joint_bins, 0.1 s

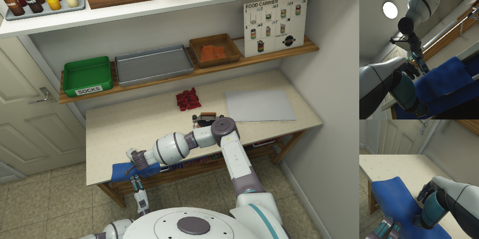R joints 90 15 -108 97 32 -62 84, 640 169 832, 1 0 -100, 94 34 0, 50, tips 21 23 153, 30 93 154, 6 93 155. L joints 46 42 -101 99 -74 -100 122, 532 185 767, 91 16 -38, -37 -7 -93, 94, tips 21 -1 153, 30 -115 155, 6 -115 154. Torso joints 530. Base. Camera 49 21 2036, 56 -14 -81, -27 -96 -2

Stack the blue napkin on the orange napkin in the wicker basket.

127 128 128 127 127 129 128 108 128 128 128 128 128 128 128 128 128 128 128 128 128 128 128 128 201 128 128 128 128 128 128 128 128 128 128 128 128 128
